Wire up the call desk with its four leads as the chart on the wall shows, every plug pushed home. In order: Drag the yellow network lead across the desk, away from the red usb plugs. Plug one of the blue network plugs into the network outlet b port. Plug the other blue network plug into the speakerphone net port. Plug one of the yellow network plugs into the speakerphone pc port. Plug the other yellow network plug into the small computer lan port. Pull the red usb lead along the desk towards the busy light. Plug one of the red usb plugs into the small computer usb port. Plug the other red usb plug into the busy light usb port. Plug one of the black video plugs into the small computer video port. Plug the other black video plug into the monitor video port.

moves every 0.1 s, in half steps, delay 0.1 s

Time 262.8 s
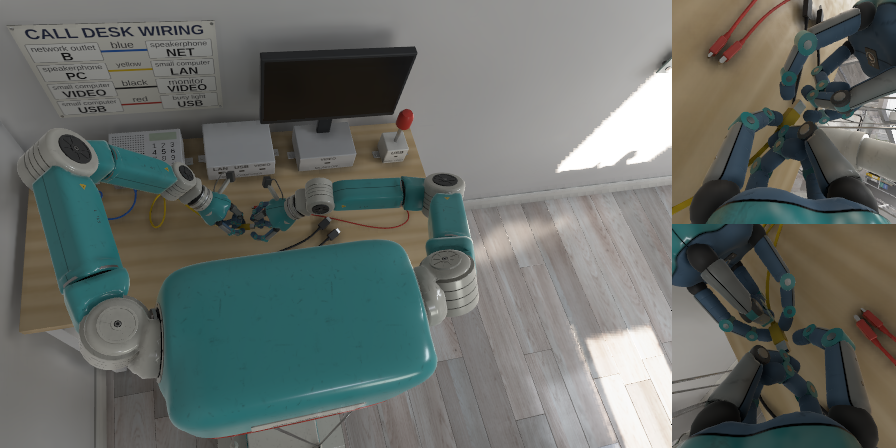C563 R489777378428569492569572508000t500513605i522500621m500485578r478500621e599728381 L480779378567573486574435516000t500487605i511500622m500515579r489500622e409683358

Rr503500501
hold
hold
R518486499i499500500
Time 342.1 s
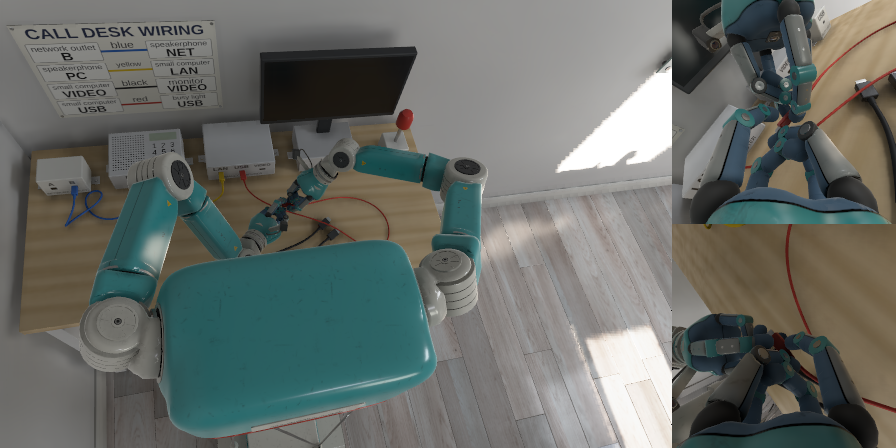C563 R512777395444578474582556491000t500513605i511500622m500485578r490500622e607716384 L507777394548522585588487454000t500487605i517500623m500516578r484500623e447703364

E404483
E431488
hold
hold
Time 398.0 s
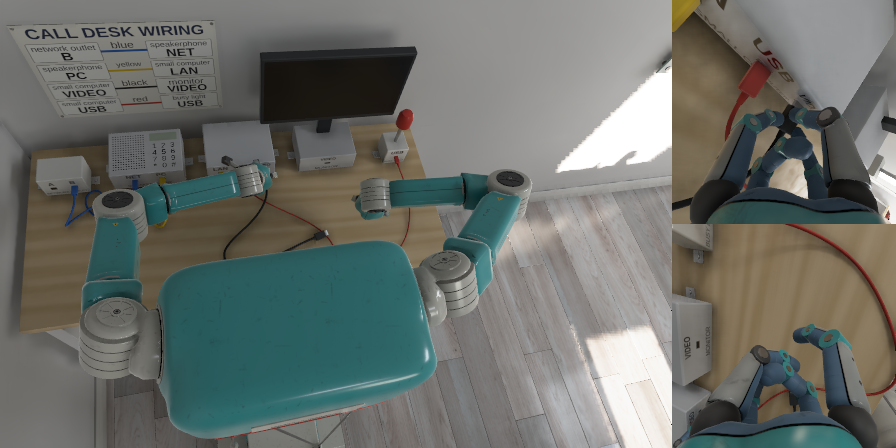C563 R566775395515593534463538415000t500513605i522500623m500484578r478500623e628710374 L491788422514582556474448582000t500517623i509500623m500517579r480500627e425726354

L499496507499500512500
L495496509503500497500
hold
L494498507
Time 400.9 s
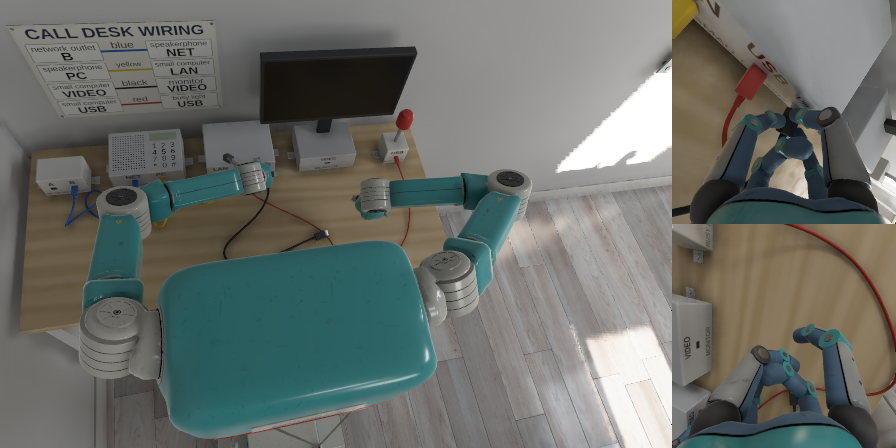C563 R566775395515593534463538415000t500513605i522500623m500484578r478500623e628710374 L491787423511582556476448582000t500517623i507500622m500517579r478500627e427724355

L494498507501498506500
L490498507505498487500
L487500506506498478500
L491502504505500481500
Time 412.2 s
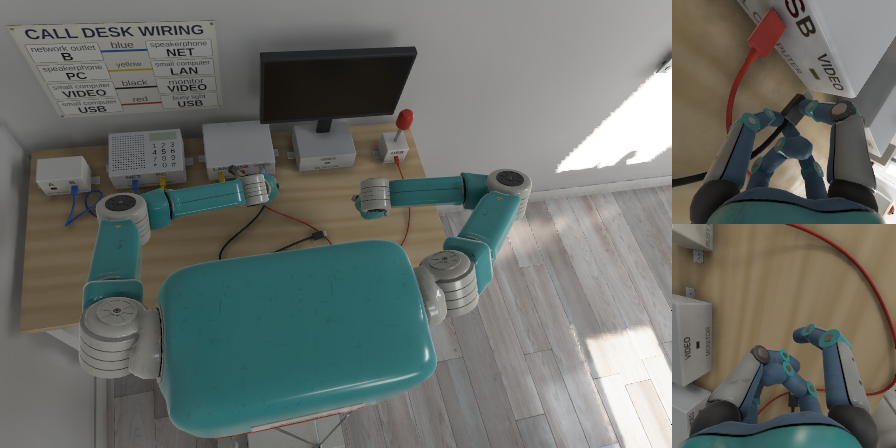C563 R566775395515593534463538415000t500513605i522500623m500484578r478500623e628710374 L496790415516583553473452583000t500530623i510500622m500517579r494500620e426728353

L502490495500478485500
L501494497500486491500
hold
hold
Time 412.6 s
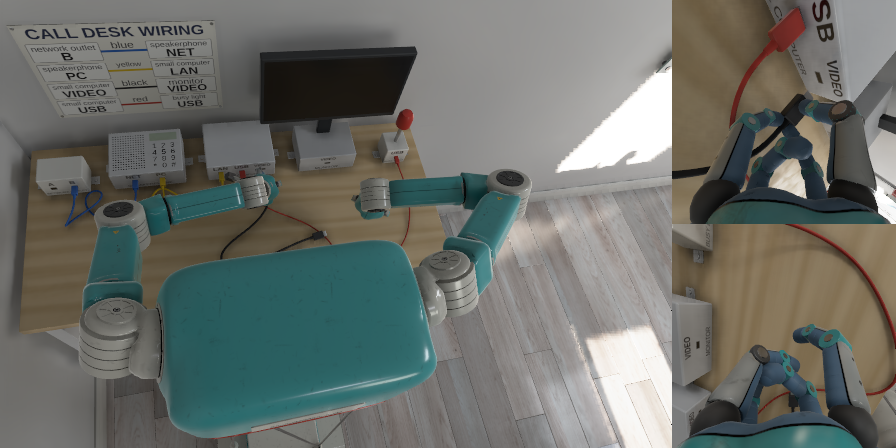C563 R566775395515593534463538415000t500513606i522500623m500484577r478500623e628710374 L496789414517582555457456579000t500530623i510500622m500517579r494500620e425731351

hold
hold
L496498502499502507500
L492498506497502514500
L490496507496502517500
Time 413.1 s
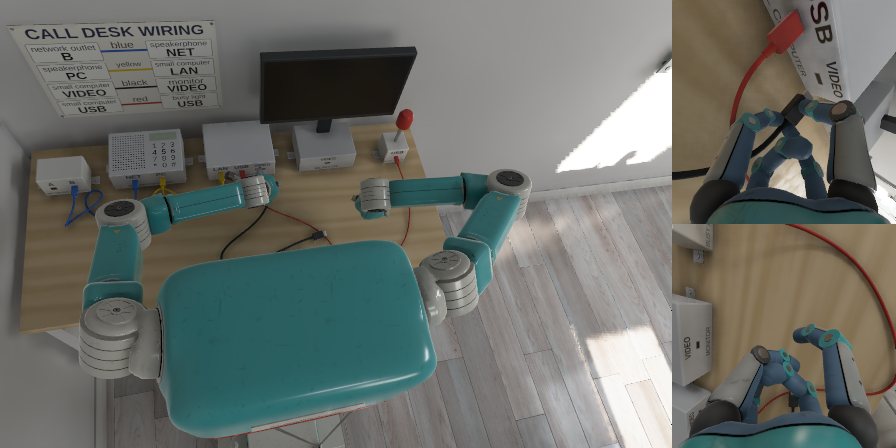C563 R566775395515593534463538415000t500513605i522500623m500484578r478500623e628710374 L496789415514583555460454579000t500530623i510500622m500517579r494500620e425731351

L492496506496502515500
L495496502498502510500
hold
hold
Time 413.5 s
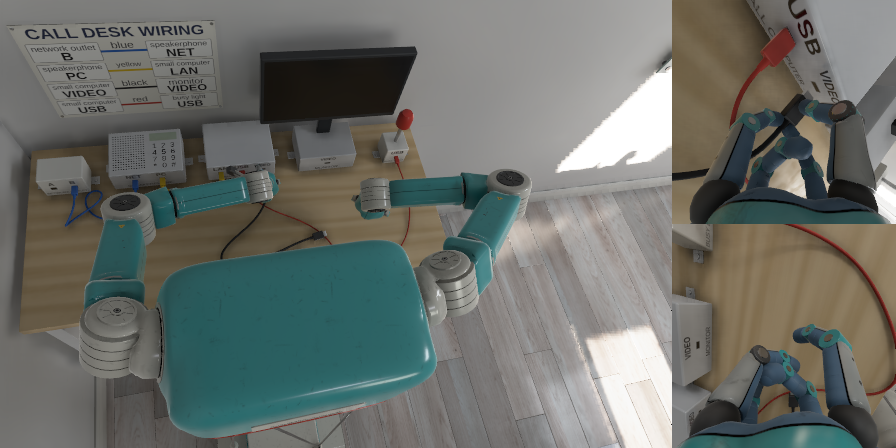C563 R566775395515593534463538415000t500513606i522500623m500484578r478500623e628710374 L494789416508585553465453581000t500530623i510500622m500517579r494500620e428728354

hold
L499500507502498504500
L500502515503498507500
L501500513
L501498508501500502500
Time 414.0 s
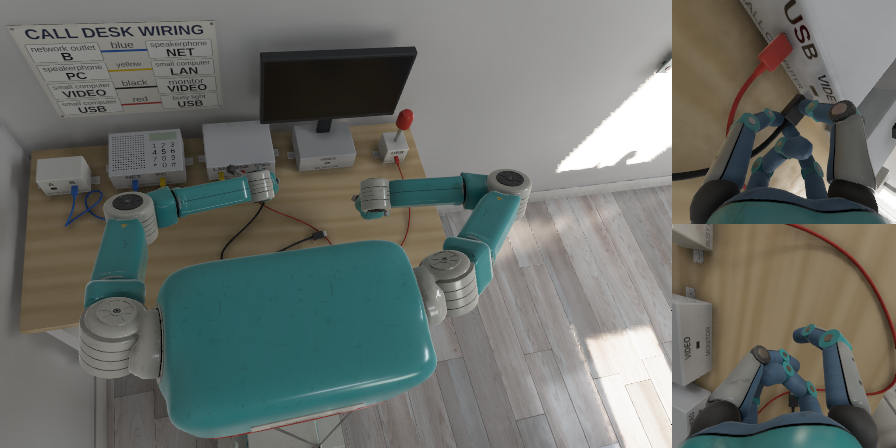C563 R566775395515593534463538415000t500513605i522500623m500484578r478500623e628710374 L494789418505584554466451580000t500530623i510500622m500517579r494500620e430728354

L498496505
L499496503
L499496503t500499500
L500496504
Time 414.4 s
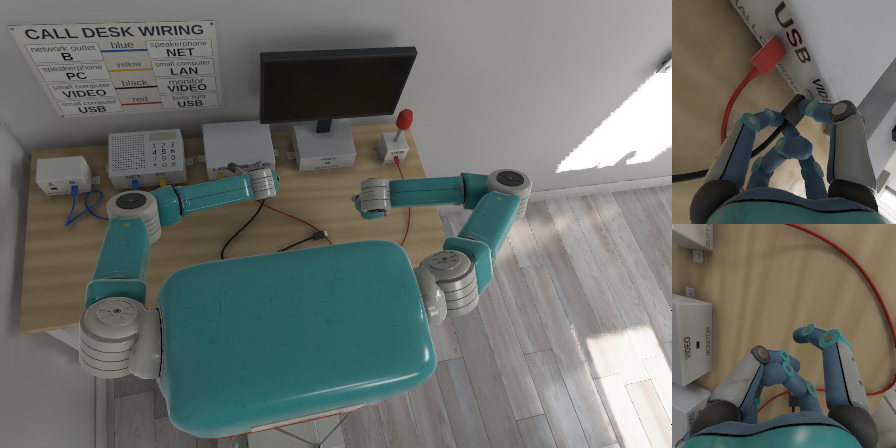C563 R566775395515593534463538415000t500513605i522500623m500484578r478500623e628710374 L494790419504584554466451580000t500530623i510500622m500517579r494500620e431727355

L498496505t500498500
L497496508t500497500
Lt500496500
Lt500496499
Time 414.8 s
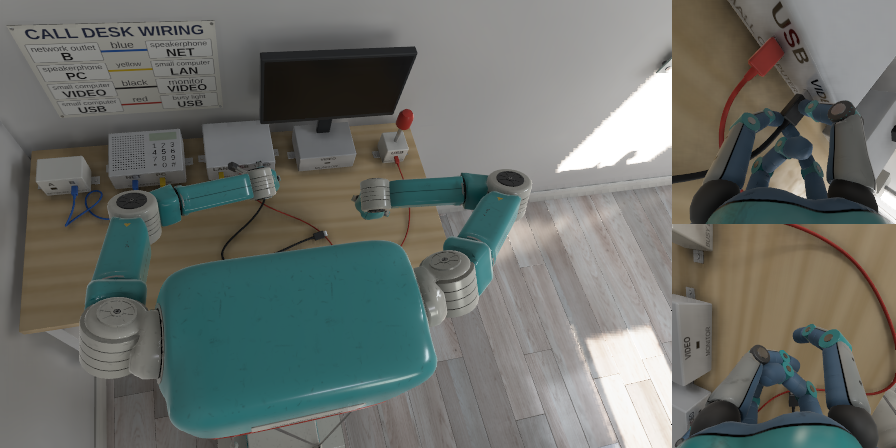C563 R566775395515593534463538415000t500513606i522500623m500484577r478500623e628710374 L494789419504584554466451580000t500529623i510500622m500517579r494500620e431727355

hold
hold
L496498506500500509500
L495498509499500513500
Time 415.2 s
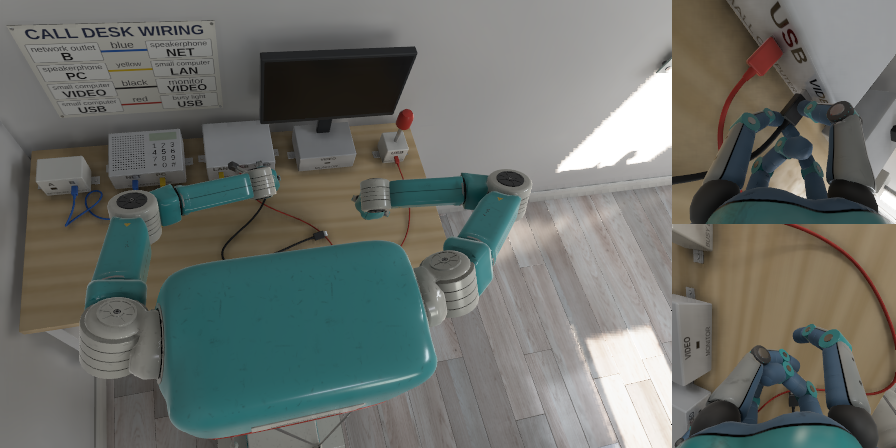C563 R566775395515593534463538415000t500513605i522500623m500484578r478500623e628710374 L494789419504584554466451580000t500528623i510500622m500517579r494500620e431727355

L491498510500498500500
L490496511504498485500
L488498512
L489498514502498499500
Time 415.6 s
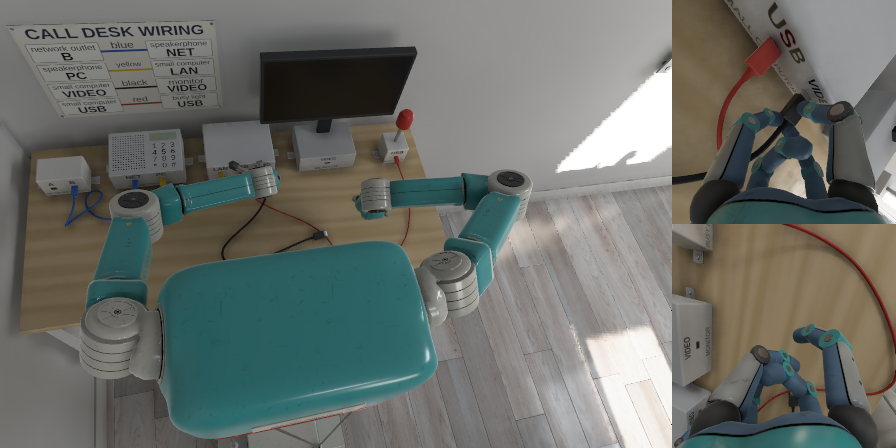C563 R566775395515593535463538415000t500513605i522500623m500484578r478500623e628710374 L494789420505584554466451580000t500528623i510500622m500517579r494500620e431727355

L489498516500498509500t500503501
L489498516500498511500t500504501
L489498516502498504500t500505501
L489496514501498497500
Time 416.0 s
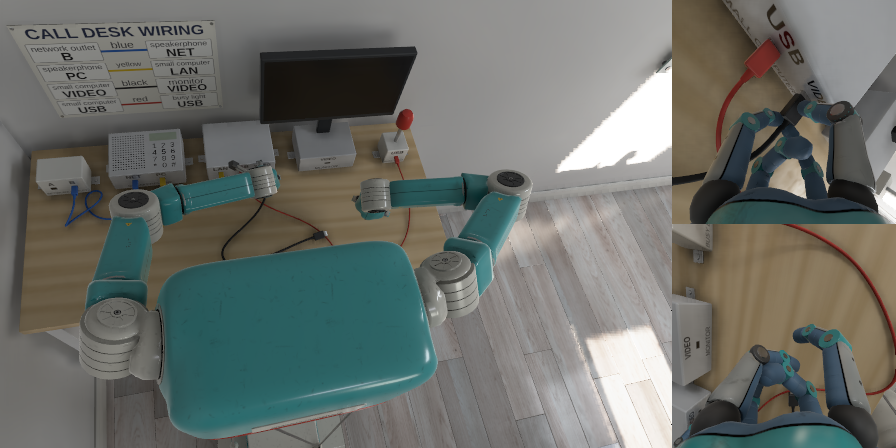C563 R566775395515593535463538415000t500513606i522500623m500484577r478500623e628710374 L494789420503584553467450580000t500529623i510500622m500517579r494500619e432727355

L489496514t500501500
Lt500498500
hold
hold
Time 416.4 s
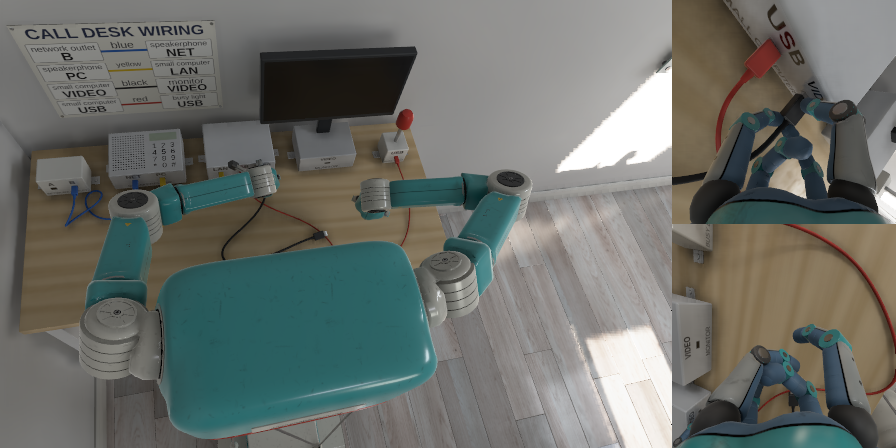C563 R566775395515593535463538415000t500513605i522500623m500484578r478500623e628710374 L494789420504585553466451581001t500531623i510500622m500517579r495500619e432727355

L488496516502498505500
L486496519502500510500
L485496522503498501500
L484496522504498489500
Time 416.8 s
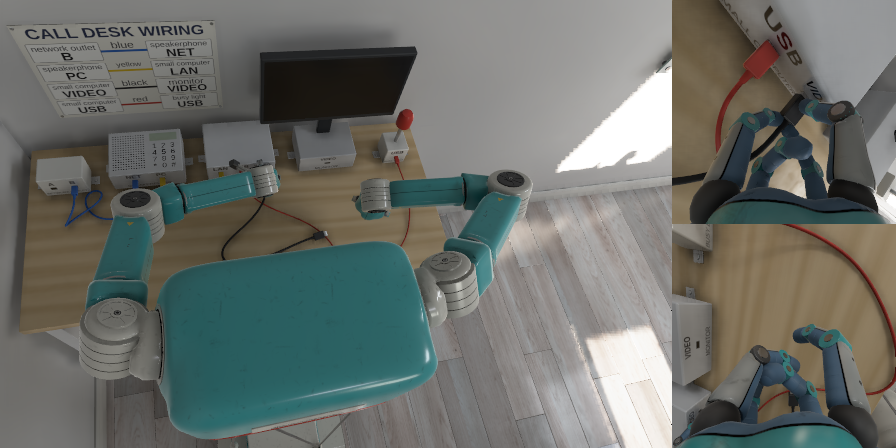C563 R566775395515593535463538415000t500513606i522500623m500484578r478500623e628710374 L494789420502585553468450581000t500530624i510500622m500517579r495500619e433726356

L484496522505498491500
L488498518503498501500t500499499
L486496519t500497498
L487496521502498504500t500496498
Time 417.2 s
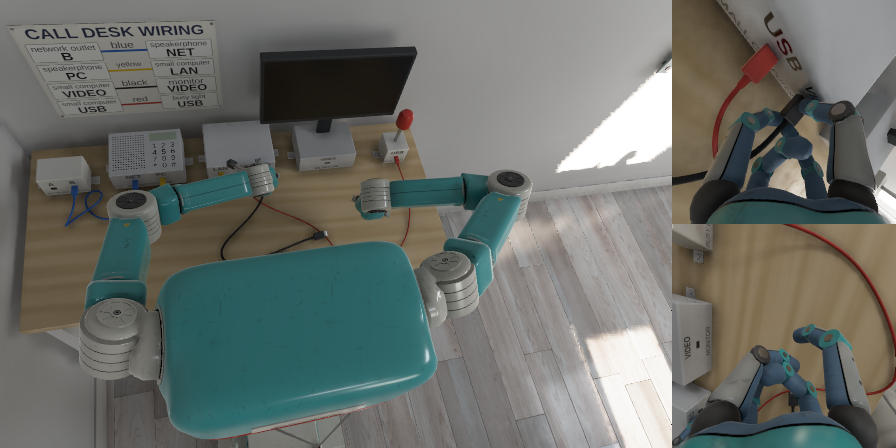C563 R566775395515593535463538415000t500513606i522500623m500484578r478500623e628710374 L493789421506584553466451580000t500530623i510500622m500517579r496500618e431727355

Lt500495498
L485496520t500494498
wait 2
L482496523
L482494528
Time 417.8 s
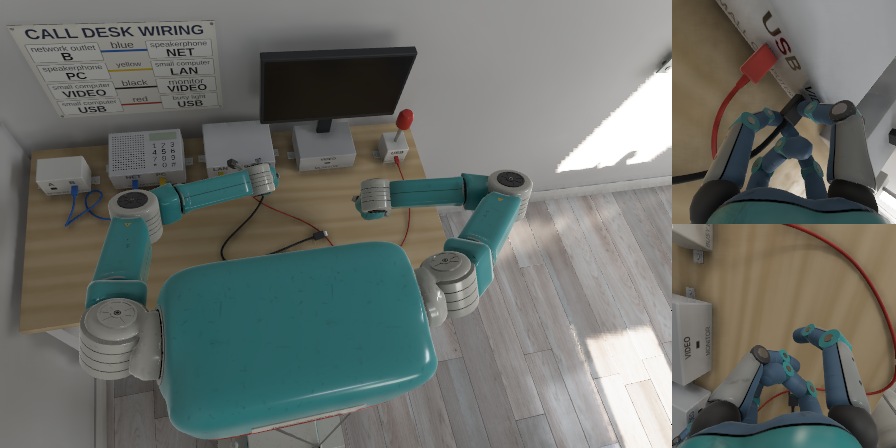C563 R566775395515593535463538415000t500513605i522500623m500484578r478500623e628710374 L493789421505585553466451581000t500528622i510500622m500517579r496500618e432727355

Lt500502502
Lt500503503
Lt500503504
Lt500502503
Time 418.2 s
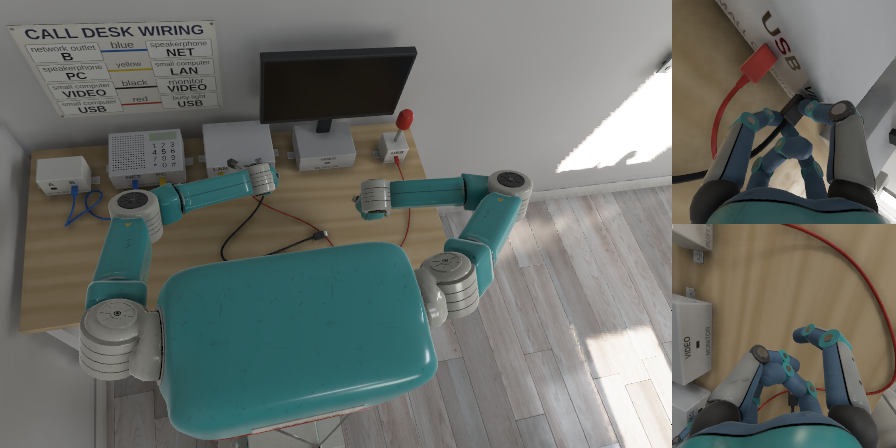C563 R566775395515593535463538415000t500513606i522500623m500484578r478500623e628710374 L493789421505585553466452581000t500531623i511500622m500517579r496500618e432726355

L481496526503498503500t500499501
L485496520t500497499
L490498511
L496498502t500498497
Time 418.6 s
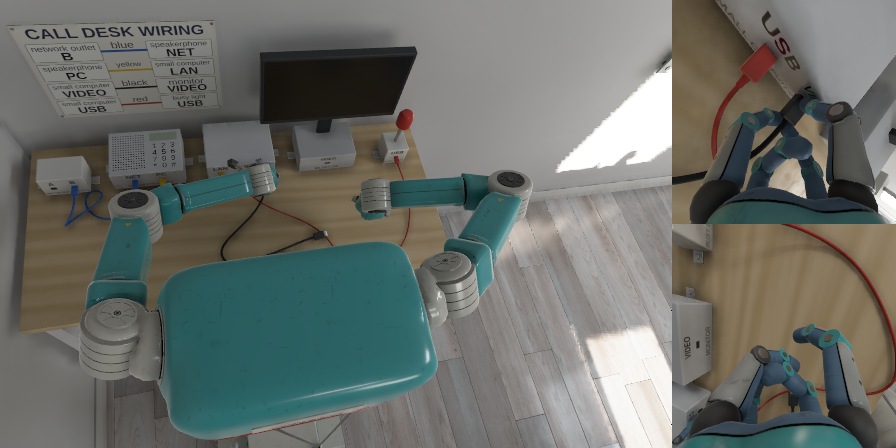C563 R566775395515593535463538415000t500513605i522500623m500484578r478500623e628710374 L493789421505584553466451580001t500531625i511500622m500517579r496500618e432727355

L499498494t500496495
L501498493t500495494
Lt500498497
Lt500502502
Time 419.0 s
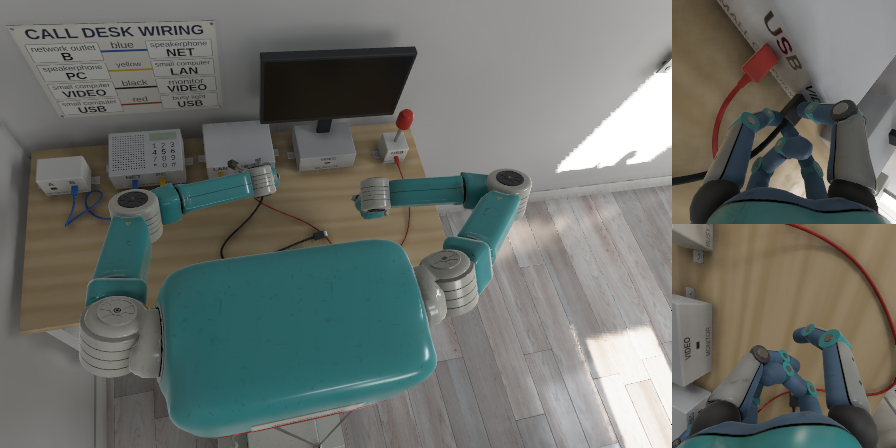C563 R566775395515593534463538415000t500513606i522500623m500484578r478500623e628710374 L493789421504584554466450580000t500527619i510500622m500517579r496500618e432727355

hold
Lt500503503i498500497r501500499
Li511500499r489500500
hold
Li511500498r489500499
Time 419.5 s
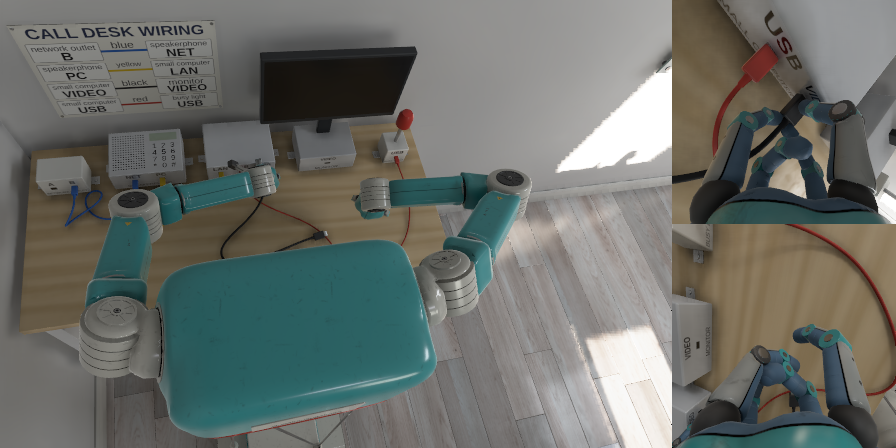C563 R566775395515593534463538415000t500513605i522500623m500484578r478500623e628710374 L493789421504584554466450580000t500530623i513500622m500517579r494500619e432727355

Li509500500r485500502
L499498498i504500502r491500504
Li500500502
Li498500502r499500503
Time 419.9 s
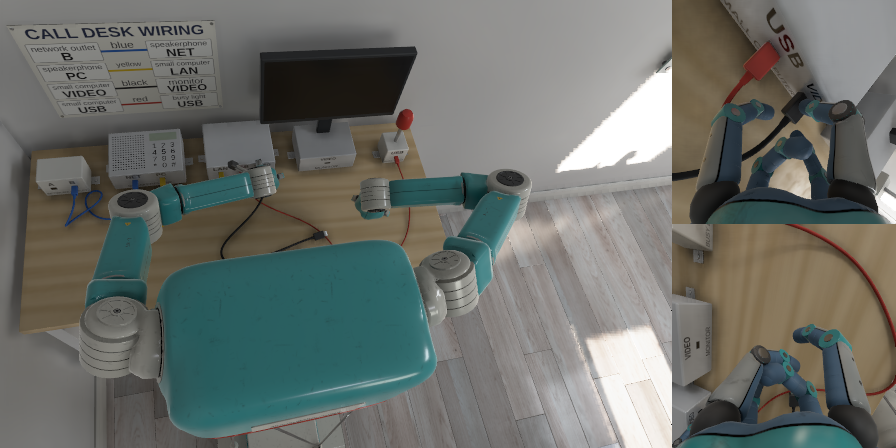C563 R566775395515593534463538415000t500513605i522500623m500484578r478500623e628710374 L494789420504584554466450580000t500530623i524500621m500517579r479500620e431727355

hold
Lr501500501
hold
hold
Rt500487513i495500500r505500500
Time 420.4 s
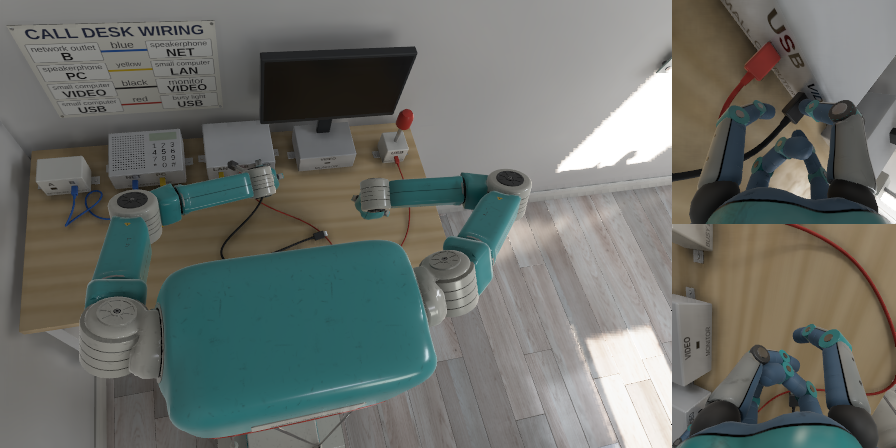C563 R566775395515593534463538415000t500513606i522500623m500484578r478500623e628710374 L493789420504584554466450580000t500530623i522500623m500517579r478500623e431727355

Rt500478512
Rt500480508i495500500
Rt500482504
Rt500480503
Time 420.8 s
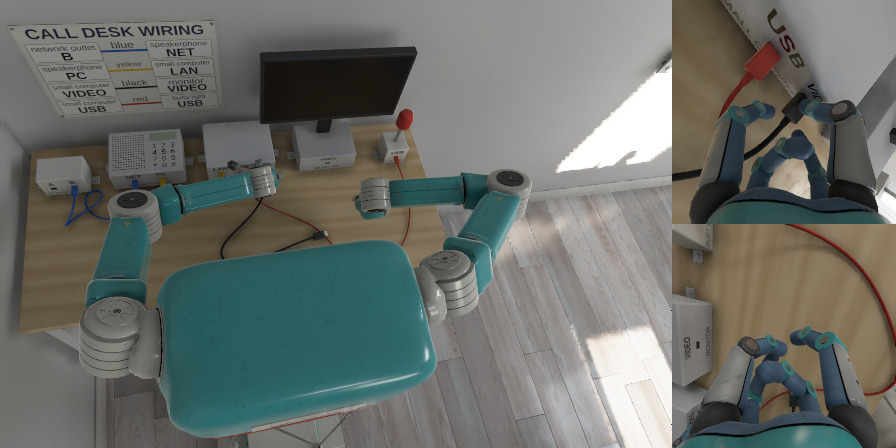C563 R566775395515593534463538415000t500493617i518500623m500483579r482500623e628710374 L493789420504584554466450580000t500530623i522500623m500517579r478500623e431727355

Rt500482504
Rt500484504
hold
Rt500495502
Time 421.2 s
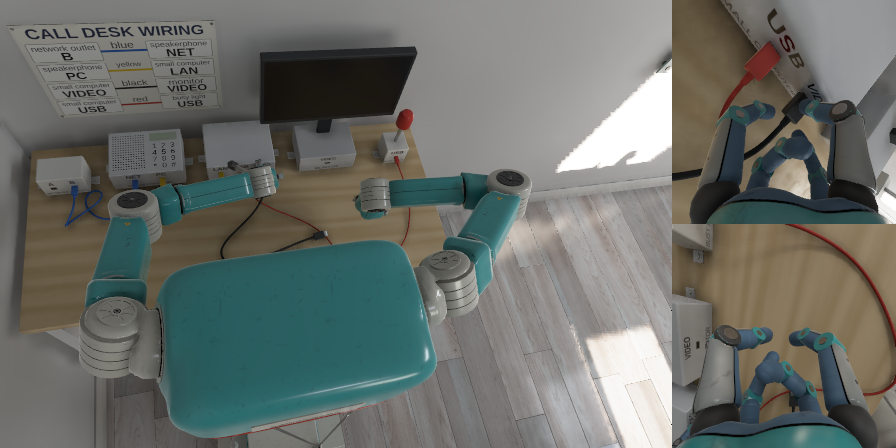C563 R566775395515593534463538415000t500473622i517500623m500483579r483500623e628710374 L493789420504584554466450580000t500530623i522500623m500517579r478500623e431727355

hold
hold
R485496496500508500500 L502478490
R467496490500516500500 L501460482498500501500
R450498485500526500500 L482452473492502501500
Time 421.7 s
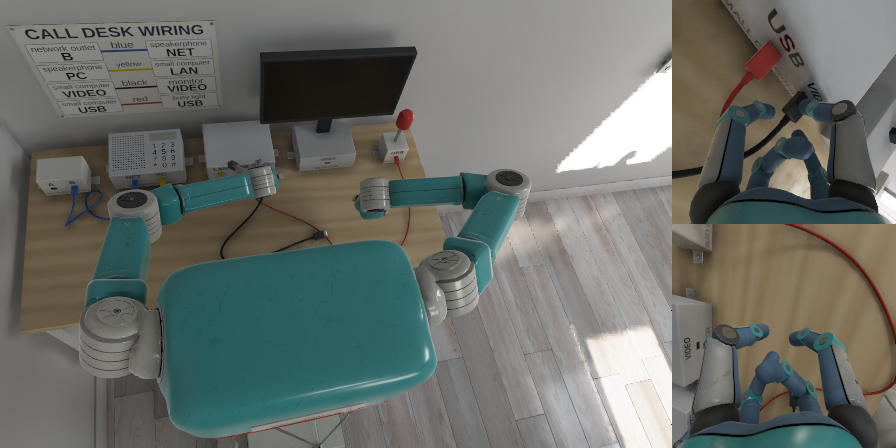C563 R565775395516593534461538416000t500470623i517500623m500483579r483500623e627711375 L494788420504584554466450580000t500530623i522500623m500517579r478500623e431726355

R437500482500532500500e423536534 L461452465485504500500
R433504481500534500500e414522538 L442454458481506502500
R433508481500534500500e413518531 L430458450480506504500
R432508479500534500500e412522523 L424458446485506506500
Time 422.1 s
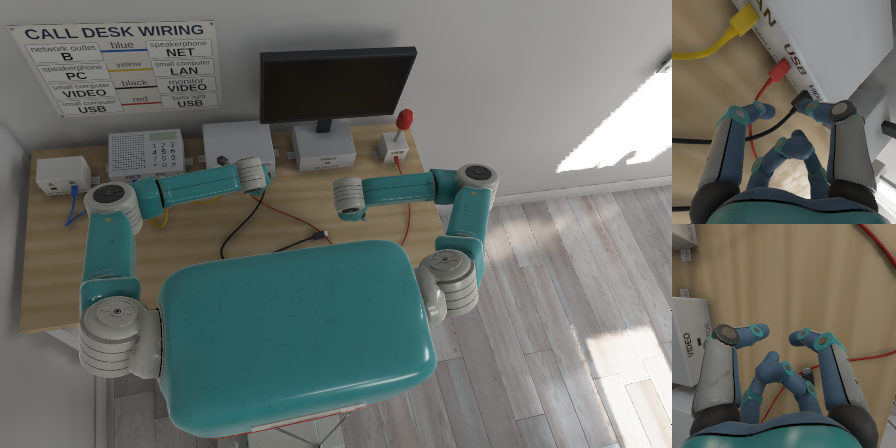C563 R552776392523593529443538427000t500470623i517500623m500483579r483500623e611717382 L486778412504589546469458585000t500530623i522500623m500517579r478500623e420721355

R429508478500536500500e410514520 L423458444490504507500
R430508480500536500500e414514513 L424460446495504509500
R433510481501534502500 L424458446498504510500
R436520482501532502500 L424458446495504509500
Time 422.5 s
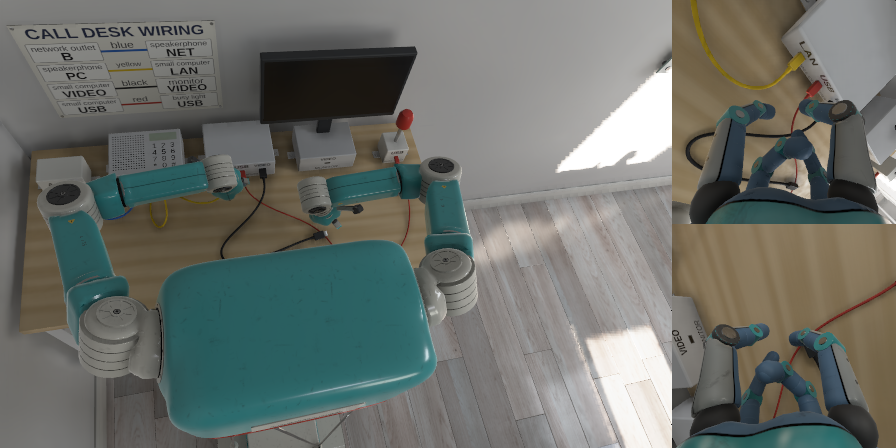C563 R537778388531593522426538444000t500470623i517500623m500483579r483500623e592721386 L469770401501592539474463589000t500530623i522500623m500517579r478500623e403714350

R443530484500530500500 L427456447493504510500
R454532485500524500500 L427458447491504508500
R469526489501516502500 L433462451490504507500
R484512494501508502500 L448468462492502506500
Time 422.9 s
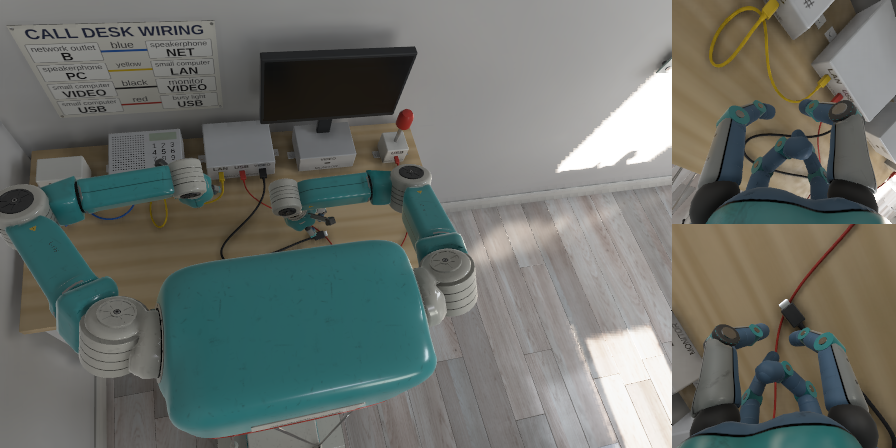C563 R525784384535593515416538462000t500470623i517500623m500483579r483500623e578728384 L452761389496594534479466591000t500530623i522500623m500517579r478500623e389705341

R495502498 L465476474495502504500
L481486486
L493496494498500501500
hold
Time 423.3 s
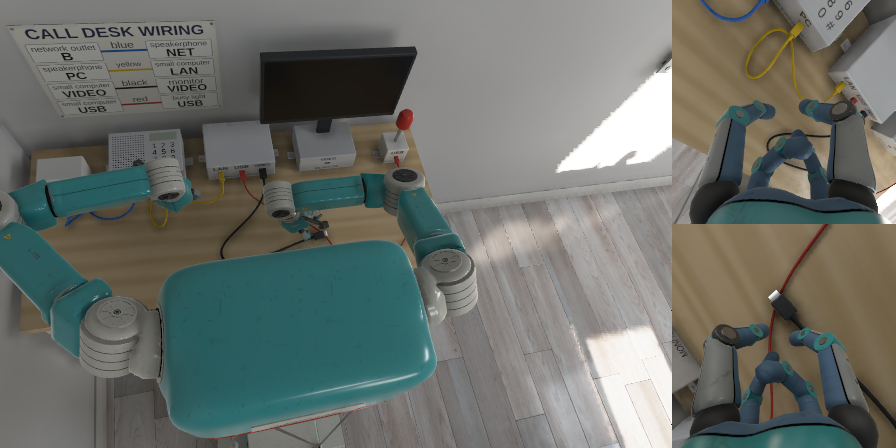C563 R522786384535593514414538465000t500470623i517500623m500483579r483500623e575729383 L444756383494595531481469593000t500530623i522500623m500517579r478500623e382700335

L502498499
R503500497501500497500
R513508490503502492500
R522518486507502486500
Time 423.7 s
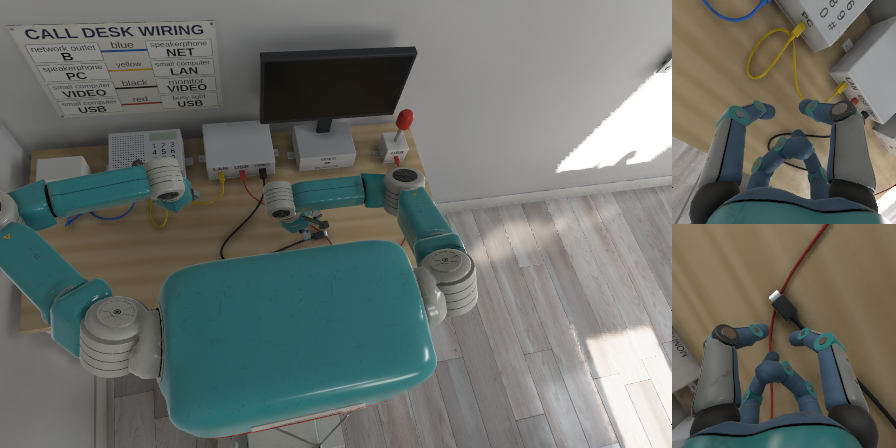C563 R523786384535592514414538465000t500470623i517500623m500483579r483500623e575729383 L444756383494595530481469593000t500530623i522500623m500517579r478500623e382700335

R527524482508502483500
R525520482506502484500
R515512489
R505502496501500497500
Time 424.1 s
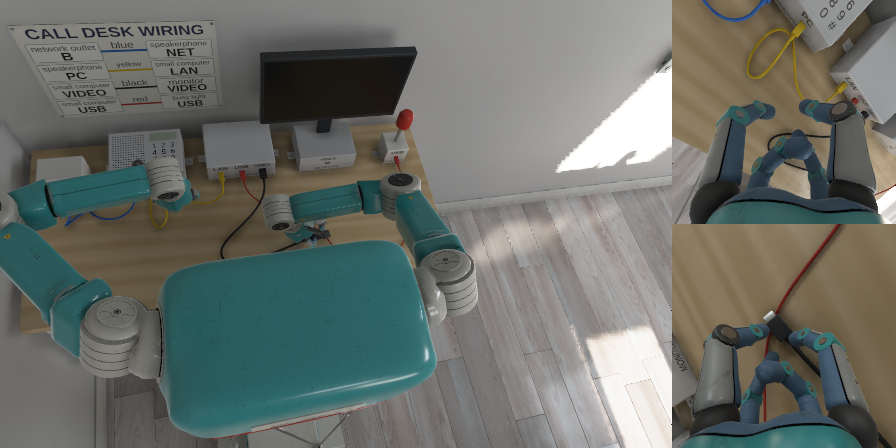C563 R528791380546587518419549469000t500470623i517500623m500483579r483500623e574732381 L444756383494595530481469593000t500530623i522500623m500517579r478500623e382700335

hold
hold
Ri497500500r504500500
hold
Ri497500500r503500500
